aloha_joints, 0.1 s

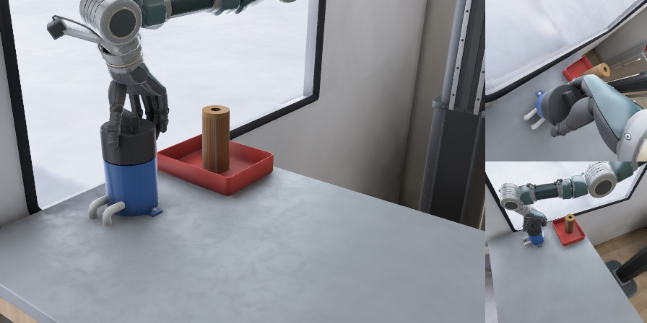R joints 51 15 5 33 -9 -105 144, 587 -376 951, 21 7 -98, -92 -34 -22, 90, tips 15 -8 124, 21 98 126, 4 97 125, -13 92 121, -28 93 108. Torso joints 905. Base. Camera 1200 313 1298, -74 -54 -40, -60 80 2
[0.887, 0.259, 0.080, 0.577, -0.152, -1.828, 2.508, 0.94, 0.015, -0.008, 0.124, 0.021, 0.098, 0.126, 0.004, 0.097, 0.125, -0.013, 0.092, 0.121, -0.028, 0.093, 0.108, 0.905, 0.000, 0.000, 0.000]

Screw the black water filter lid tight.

[0.882, 0.258, 0.092, 0.577, -0.144, -1.828, 2.519, 0.78, 0.014, 0.029, 0.126, 0.020, 0.075, 0.127, 0.004, 0.080, 0.124, -0.012, 0.091, 0.121, -0.028, 0.093, 0.108, 0.904, 0.000, 0.000, 0.000]
